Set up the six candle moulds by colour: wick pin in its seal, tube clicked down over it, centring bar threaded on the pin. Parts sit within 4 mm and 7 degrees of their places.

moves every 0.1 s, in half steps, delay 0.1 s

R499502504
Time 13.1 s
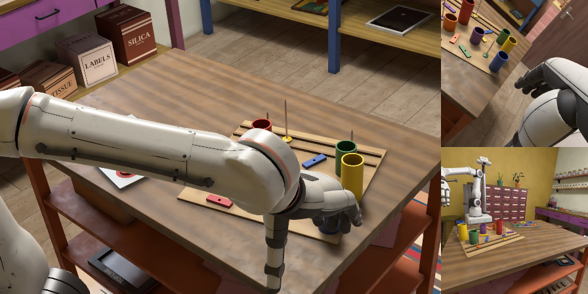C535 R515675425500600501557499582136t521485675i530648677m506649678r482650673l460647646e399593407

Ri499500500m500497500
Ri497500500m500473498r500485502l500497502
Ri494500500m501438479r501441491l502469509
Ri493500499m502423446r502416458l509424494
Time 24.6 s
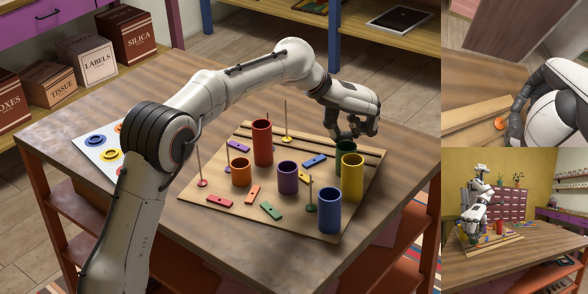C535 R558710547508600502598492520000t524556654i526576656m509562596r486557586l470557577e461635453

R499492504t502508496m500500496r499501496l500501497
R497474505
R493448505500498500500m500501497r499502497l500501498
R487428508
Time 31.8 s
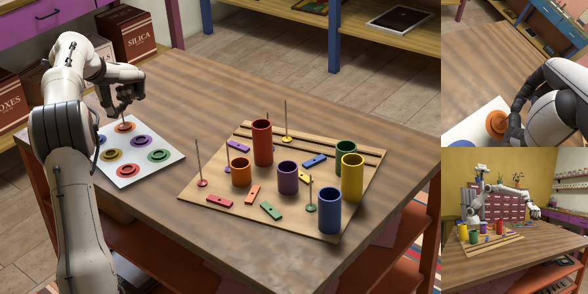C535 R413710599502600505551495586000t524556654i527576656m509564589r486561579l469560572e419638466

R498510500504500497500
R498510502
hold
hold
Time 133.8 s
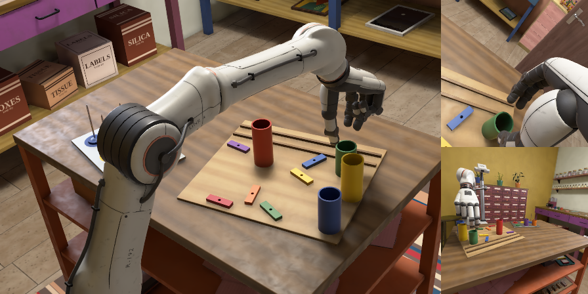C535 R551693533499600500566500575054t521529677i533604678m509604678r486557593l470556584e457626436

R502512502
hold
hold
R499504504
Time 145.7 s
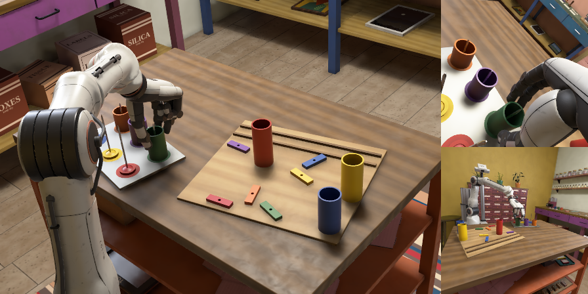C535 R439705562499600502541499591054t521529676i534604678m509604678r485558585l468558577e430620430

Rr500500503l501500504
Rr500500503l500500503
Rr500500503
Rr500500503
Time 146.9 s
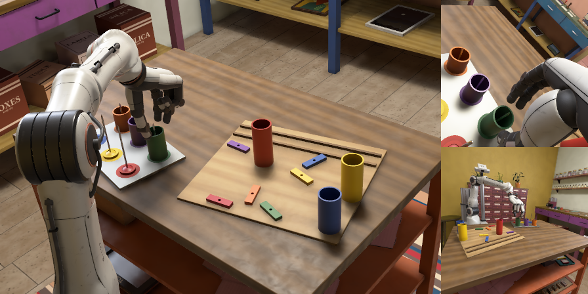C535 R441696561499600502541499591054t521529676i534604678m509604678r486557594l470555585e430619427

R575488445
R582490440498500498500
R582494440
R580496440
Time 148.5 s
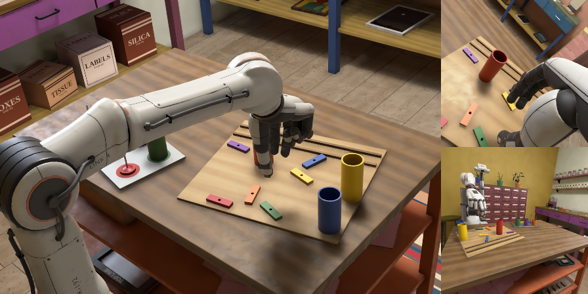C535 R512690506499600501540499591054t521529676i534604678m509604678r486557594l470555585e427617407

R579502442
R572504448
R561508456
R542508472
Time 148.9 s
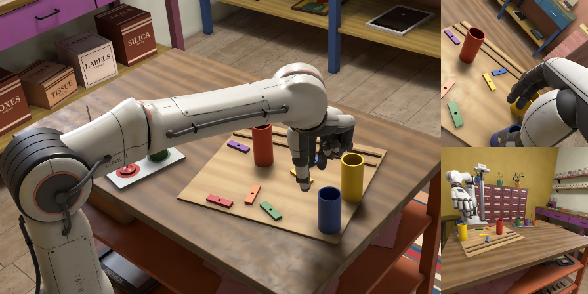C535 R531690491499600501540499592054t521529676i534604678m509604678r486557594l470555585e433617411

R524508485
R511506494
R502504502
hold
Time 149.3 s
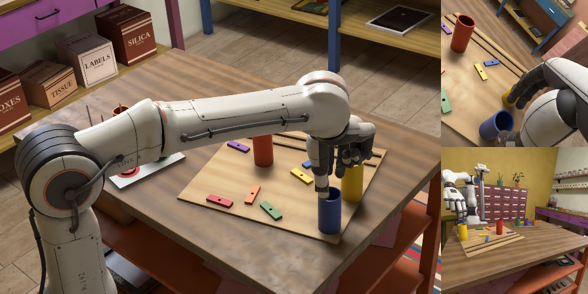C535 R535691487499600501541500591054t521529676i534604678m509604678r486557594l470555585e434617412

hold
R498514502
R500526502
R500540502
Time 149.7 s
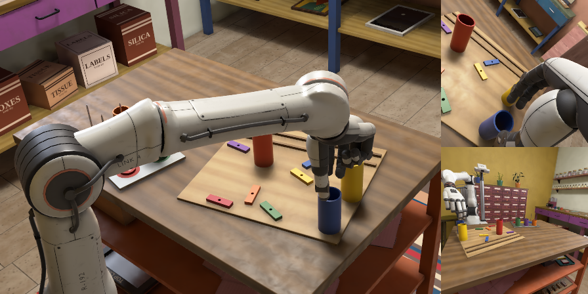C535 R535692488500600500541500591054t521529676i534604678m509604678r486557594l470555585e434617412

R499546504
R498540502
R498526502
R498514502
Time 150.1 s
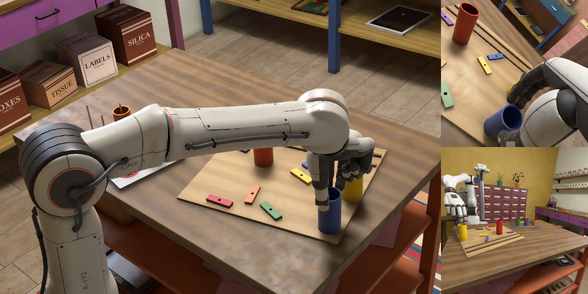C535 R535700488499600500540500591054t521529676i534604678m509604678r486557594l470555585e436617413

R501506504
hold
Rt500502500i500497500m500496500
Rt500505500i500495500m500494500
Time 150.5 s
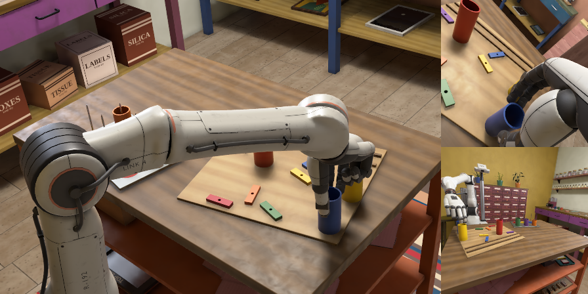C535 R536702487500600500541500591053t521529676i534604678m509604678r486557594l470555585e436617413

Ri500495500m500494500
Rt500504500i500495500m500494499
Rt500503500i500495500m500494499
Rt500499500i500495500m500499500
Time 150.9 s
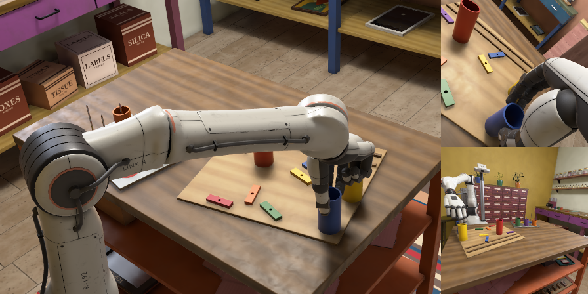C535 R536701487500600500541500591043t522534677i534597678m509597678r486557594l470555585e436617413

Rt500501500i500499500m500499500
Rt501514497i499495498m499494498r500500498l500501498
Rt502528493i498489497m499488495r500500496l501501496
Rt503537489i498483495m499483493r500500496
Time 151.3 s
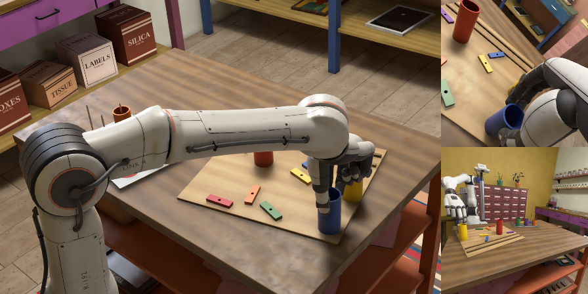C535 R536701487500600500541500591040t522535676i534595678m509596678r486558593l469556583e436617413

Rt503535489r500500496l501501496
Ri498482495m499482493r500500496l501501496
Rr500501496
Rr500501496l500501497
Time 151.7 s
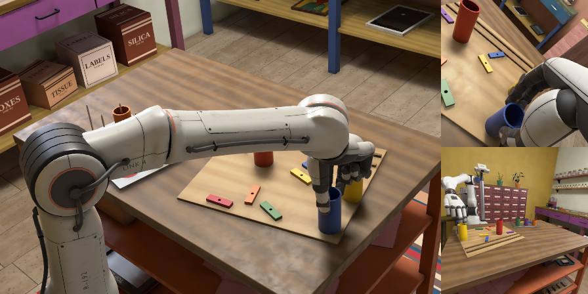C535 R536702487500600500541500591038t522536676i534595678m508595678r486558586l470557578e436617413

Rr500501496l500501497
R499500504t502531490i497484495m500484494r500501496l500501497
R497490505t501524494i498487497m500487496r500501496l500501497
R493476507l500501497
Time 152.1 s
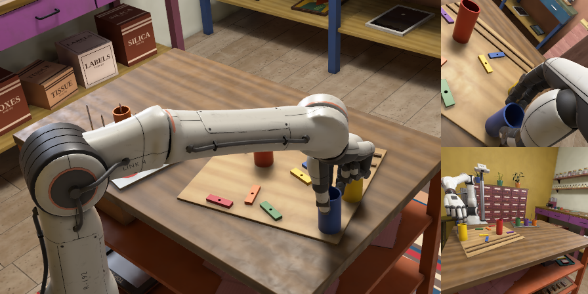C535 R535701488500600500541500591038t522536676i534595678m508596678r486559582l469558574e435617413

R479458518r499502498l500501498
R461446530498496500500
R443444543498494500500t502528492i498486496m500486495r499502499
R430450552500494500500t503532490i497485495m500484494
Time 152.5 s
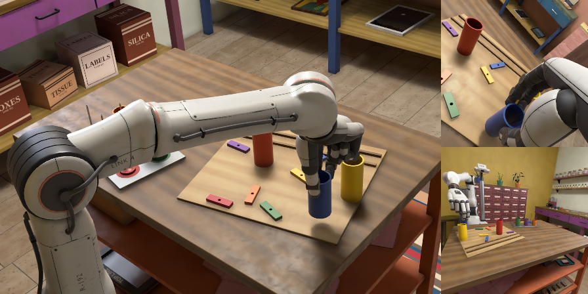C535 R527689493500600500539500592038t521535676i534594678m508595678r485560580l469560572e431617410

R421458558500494500500t503535489i497483495m500483493
R418464560500492500500
R418472560500492502500
R416474561500492502500
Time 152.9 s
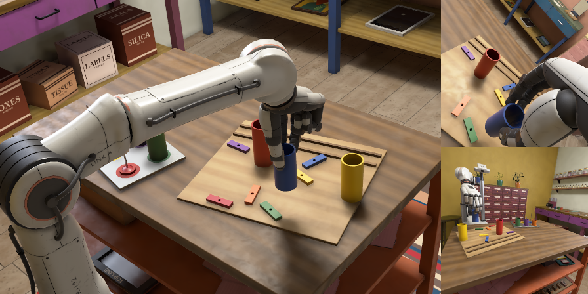C535 R512682504501600499534500594038t521536676i534594678m509595678r485561580l469560572e427617407

R416478561500494502500
R416480563502494502500
R416484563502492502500
R414484563500492502500
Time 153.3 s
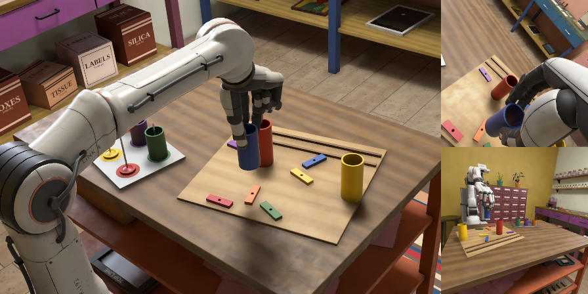C535 R493676517500600500530500596038t521536676i534594678m509595678r485561580l469560572e426618404

R414486563500492502500
R414486563502492502500
R414488563502492502500
R414490563500492502500
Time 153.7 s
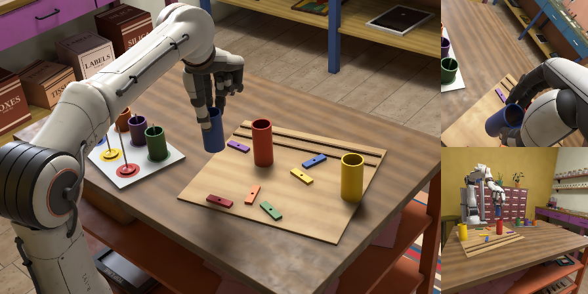C535 R475673530501600500524500597038t521536676i534594678m509595678r485561580l469560572e428617405

R412490563500492502500
R412490563500492502500
R416490561502492502500
R414492563502492502500
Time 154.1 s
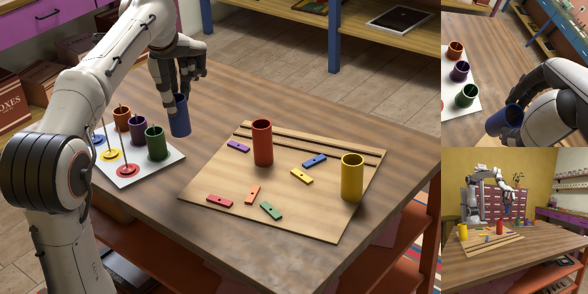C535 R453669545500600499518501598038t521536676i534594678m509595678r485561580l469560572e431617414

R414492563502492502500
R414494563500492502500
R414494563500494502500
R414494563502494502500
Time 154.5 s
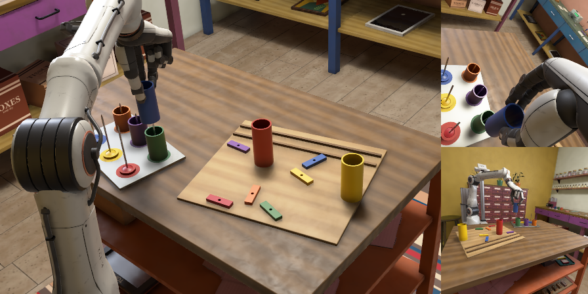C535 R436668556500600499513501599038t521536676i534594678m509595678r485561580l469560572e431618422

R412494563502492502500
R413494565502492502500
R414498563500492502500
R416500563500492502500
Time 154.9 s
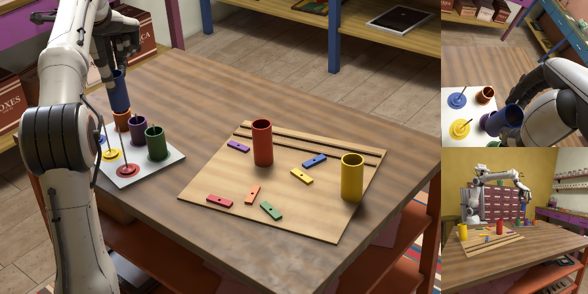C535 R415666571500600499507501600038t521536676i534594678m509595678r485561580l469560572e427623440

R418502562502492500500
R420506560502492502500
R434510549502494502500
R454514537
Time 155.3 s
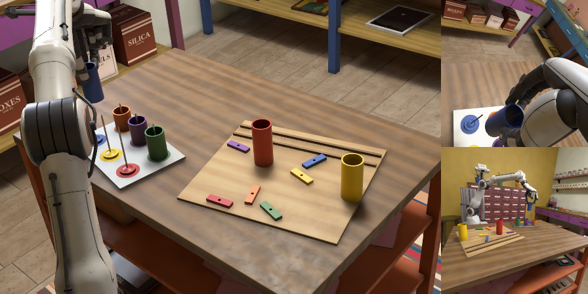C535 R400666582500600499502501600038t521536676i534594678m509595678r485561580l469560572e423628452

R472514524502498502500
R485516515
R494510509
R497506507
